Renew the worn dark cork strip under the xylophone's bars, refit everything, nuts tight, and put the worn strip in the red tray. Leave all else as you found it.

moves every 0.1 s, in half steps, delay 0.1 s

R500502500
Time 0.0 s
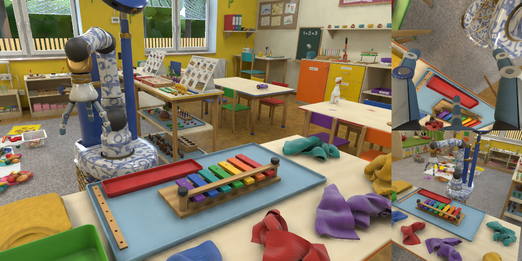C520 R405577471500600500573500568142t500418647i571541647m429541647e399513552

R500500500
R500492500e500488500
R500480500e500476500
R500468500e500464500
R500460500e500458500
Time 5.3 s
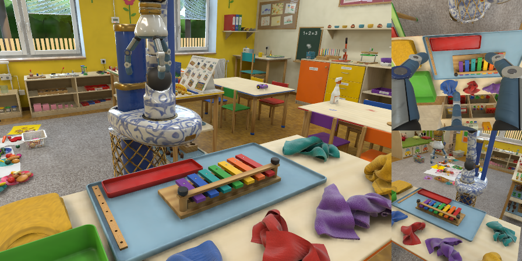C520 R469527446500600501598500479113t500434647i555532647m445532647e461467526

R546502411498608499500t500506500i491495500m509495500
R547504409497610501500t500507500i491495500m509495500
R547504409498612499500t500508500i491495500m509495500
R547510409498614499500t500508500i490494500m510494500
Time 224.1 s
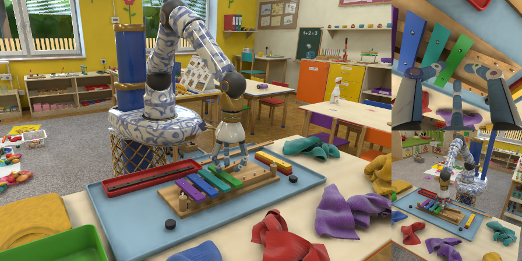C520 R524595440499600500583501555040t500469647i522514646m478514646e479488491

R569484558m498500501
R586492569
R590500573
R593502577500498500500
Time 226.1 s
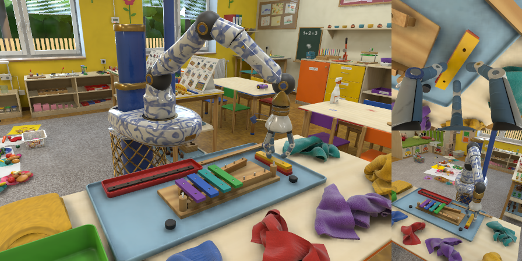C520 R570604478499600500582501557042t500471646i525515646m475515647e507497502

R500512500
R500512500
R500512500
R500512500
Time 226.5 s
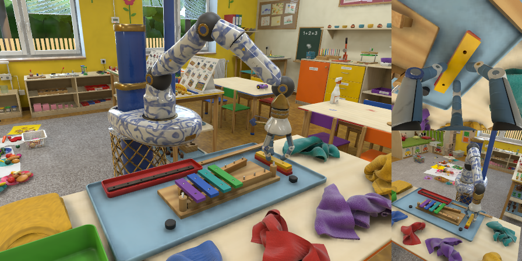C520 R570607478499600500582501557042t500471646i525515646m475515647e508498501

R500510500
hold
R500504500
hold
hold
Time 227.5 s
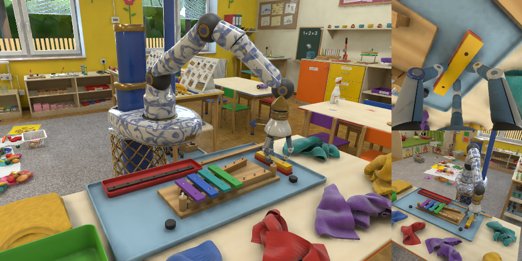C520 R570608478499600500582501557038t500471647i522514647m478513647e508499501

Ri496497500
Ri495496500
Rt500503499i498498499m504498499
Rt500506498i495497497m508496497
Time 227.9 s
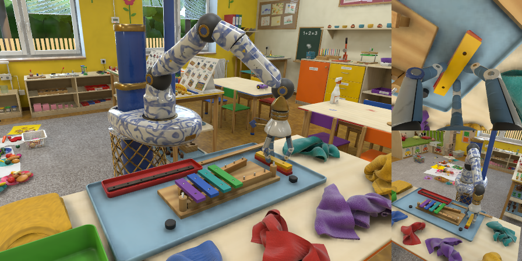C520 R570608478499600500582501557036t500470647i519511647m477513647e508499501

Rt500507498i496497497
R500500500m504496498
R500496500i498496499m500497500
R498486499i499495499
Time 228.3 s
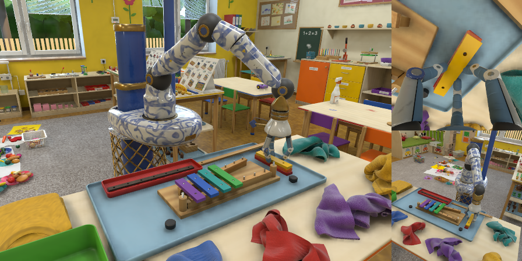C520 R570607478499600500582501557031t500472647i517512646m482512645e508498501

R496470498
R492456494
R479444480
R458446463
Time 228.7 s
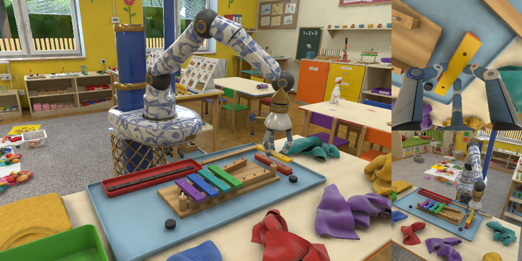C520 R568598476500600499582501557032t500472647i517511646m481512646e504494502

R435460447i500495499m499496499
R419478434501502503500
R415494429
R414502427
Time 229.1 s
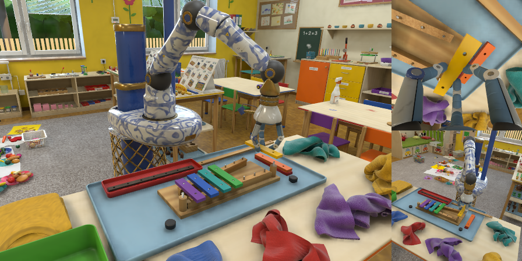C520 R552592463499600500583501556032t500471647i517511646m481512645e493488499

R414504427
R418506431500502500500
R430516444
R448524457
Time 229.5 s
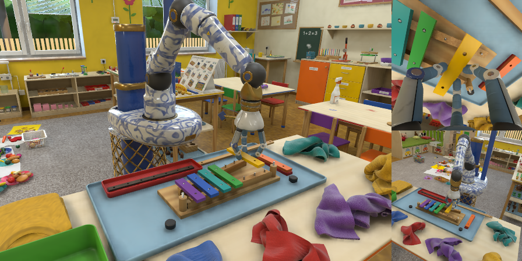C520 R535594449499600500583501555032t500471647i517511646m481511645e484488494

R469528473
R485526486
R494516495
hold
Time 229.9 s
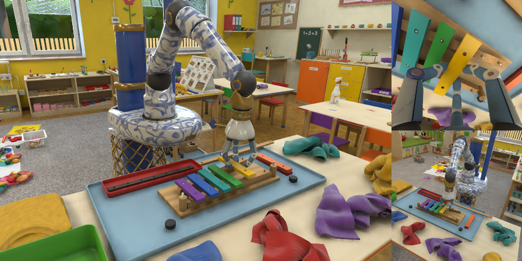C520 R531598445499600500583501555032t500471647i517511646m481511645e483490491

hold
hold
R499504502
R499508502
R499512502500502500500
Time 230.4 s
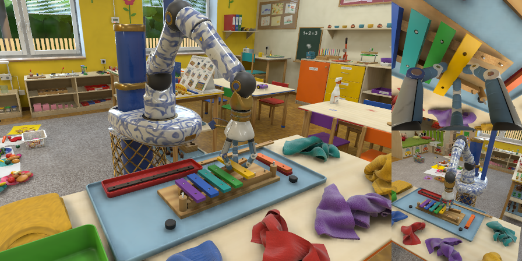C520 R530599445499600500583501555032t500471647i517511646m481511645e483490491

R499514502
R499512502
R500512500
R500514500
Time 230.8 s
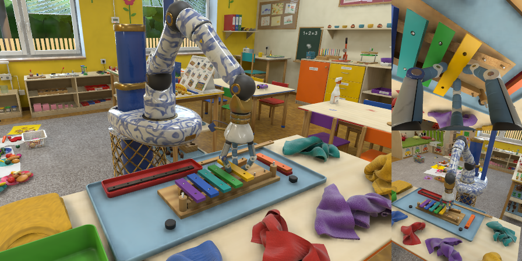C520 R530601445499600500584501555032t500471647i517511646m481511645e484491490

R500514500
R500512500
hold
hold
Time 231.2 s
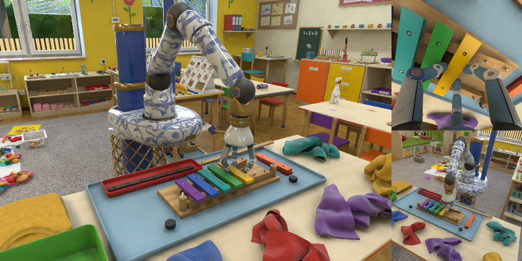C520 R530603445499600500584501555032t500471647i517511646m481511645e484492489

hold
R502504501t500504498i500497499m499498500
R504502502t500501500i500499500m500499500
R504502505t500499500i501500500m499500500
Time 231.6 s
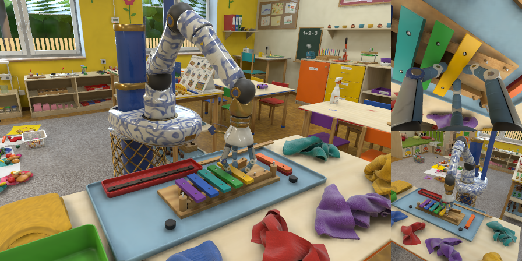C520 R531603445499600500584501555032t500470647i517511646m481511645e485492489

R504500505t500499500i501501500m498501500
R504496502t500499500i502501500
R502490501m498502500
R500482500i502501500
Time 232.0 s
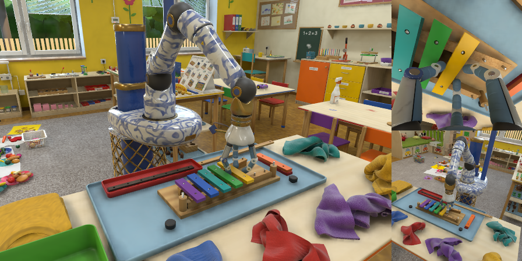C520 R531602446499600500584501555037t500467647i519512646m479512645e484491490

R501474503t500501499
R511468510t500501499i503501500m498501500
R528466521t500502500i505502501m497501501
R551472542t500503500m497501501
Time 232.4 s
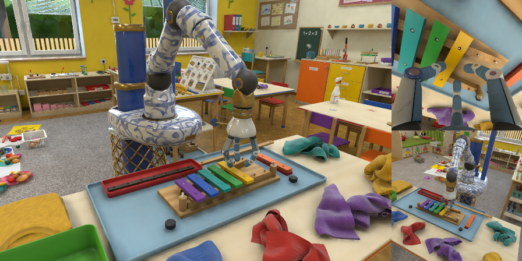C520 R534595448499600500584501555040t500469647i522513646m477514646e484488493

R573482560t500502500
R589492573500498500500i502501500
R597502579m499500500
R596508581
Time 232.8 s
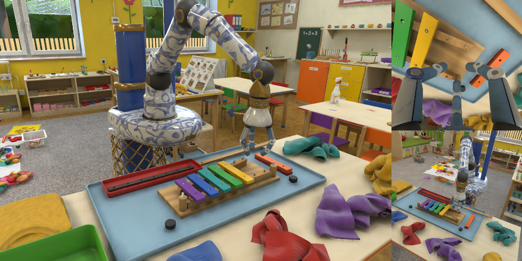C520 R551592463499600500583501555042t500471647i525515646m476514646e493488499

R592516579
R577536564498498499500
R557552547
R533554528501498498500
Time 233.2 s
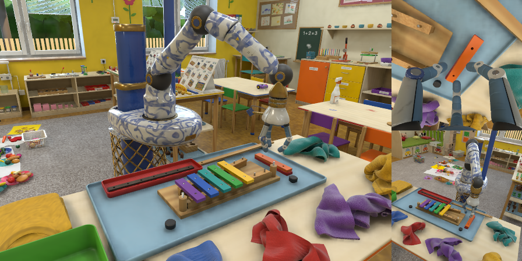C520 R568599477498600499583502556042t500471647i525515646m475514646e505494502

R512544511
R502528501
hold
hold
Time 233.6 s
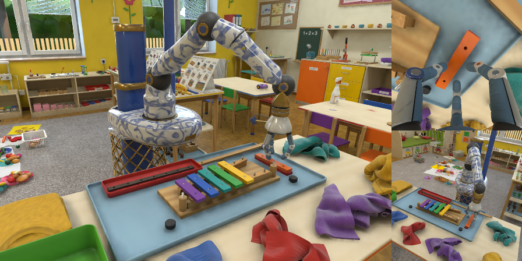C520 R570605478499600500582501557042t500471647i525515646m475514646e508497501

hold
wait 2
R499506502
R499512502
R499514502
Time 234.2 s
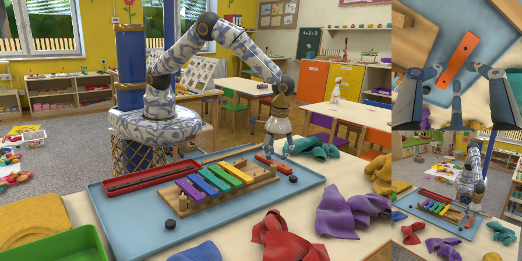C520 R570606478499600500582501557042t500471647i525515646m475514646e508498501

R500514500
R500512500
R500512500
R500512500
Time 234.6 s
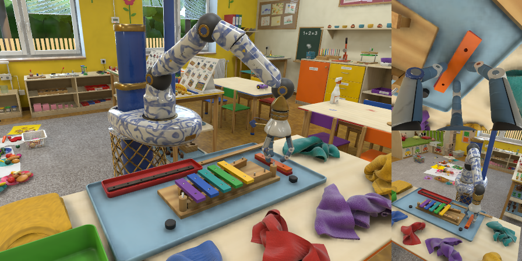C520 R570608478499600500582501557042t500471647i525515646m475514646e508499501

R500514500
R500512500
hold
hold
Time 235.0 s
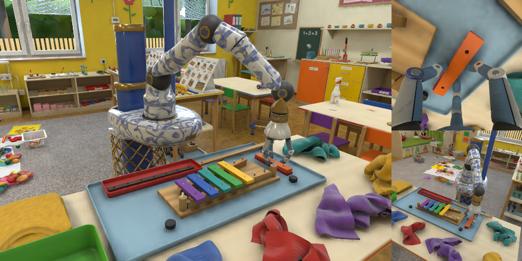C520 R570610478499600500582501557042t500471647i525515646m475514646e509500501

hold
Rt500505500i496498500m504498500
hold
Rt500501500i496497500
Rt500499500i496497500m499500500
Ri496496500
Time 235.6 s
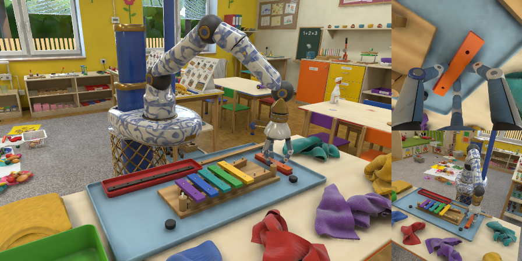C520 R570610478499600500582501557038t500472647i522514647m478514647e509500501

Ri496496500
Rt500505499i498498499m504497499
Rt500507498i496497498m507496498
R500500500m506496498
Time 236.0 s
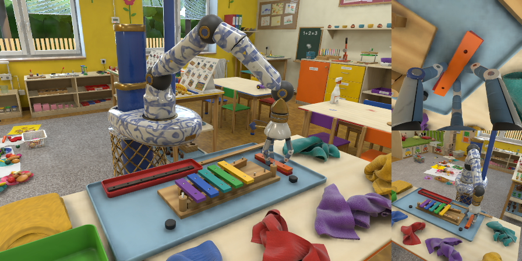C520 R570610478499600500583501556036t500472647i519512647m478513646e509500501

R500494500t500507498i496496498
R500484500t500506498i497495498m502496499
R498468499m501496499
R490452493
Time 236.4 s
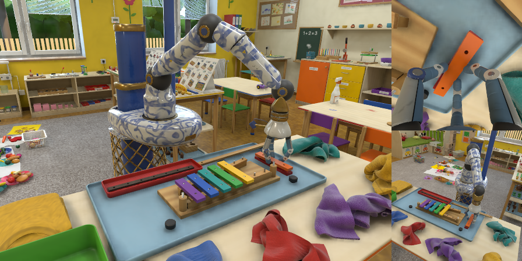C520 R570607478499600500582501557033t500472647i518512646m481513646e508498501

R476436481
R457438465502502501500
R436454445
R421476430i499494499
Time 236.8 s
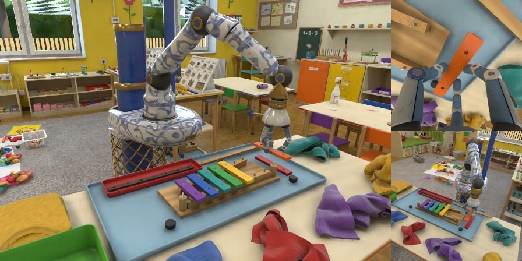C520 R563594473499600500583501556033t500472647i518512646m480512646e499490501

R413492424
R418506428
R430516439t500507498m500496500
R445524454
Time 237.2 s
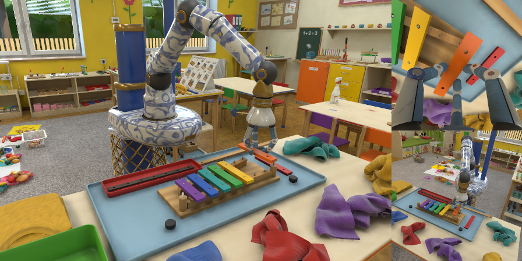C520 R546593458499600500583500556033t500472647i519511646m481512646e489488496

R465528471
R483526485
R494516495
hold
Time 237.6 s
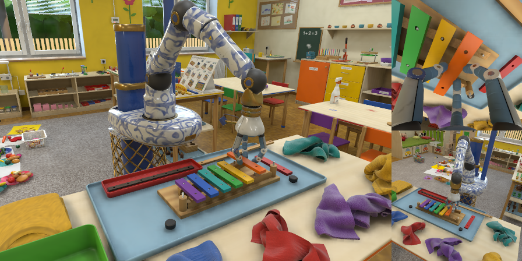C520 R539598452499600500583501556033t500472647i518511646m480512646e488490493

hold
R500502500498502499500
R499504502498504499500
R499508502500504500500
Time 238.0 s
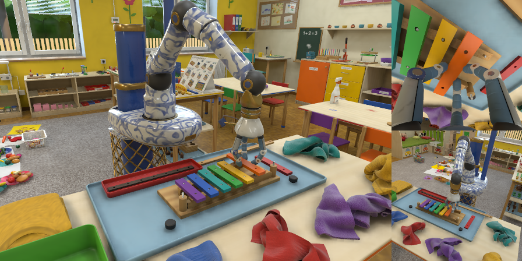C520 R539598452499600500584501555033t500472647i518511646m480512646e488490493

R499512502
R500514500500502500500
R500512500
R500512500
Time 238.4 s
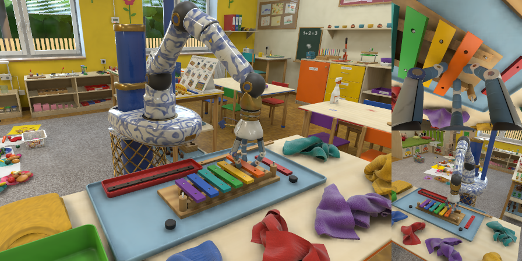C520 R539600452499600500585501553033t500472647i518511646m480512646e488491493

R500514500
R500514500
hold
hold
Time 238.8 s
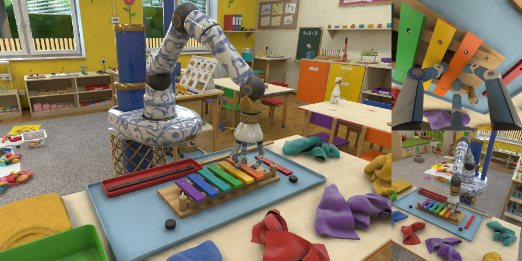C520 R539602452499600500585501553033t500472647i519511646m480512646e489492492

R501504503t500506498i499496498
R504502505t500502500i499499500m500499500
Rt500499500i501500500m500501500
R505500503t500499500i501501500m499501500
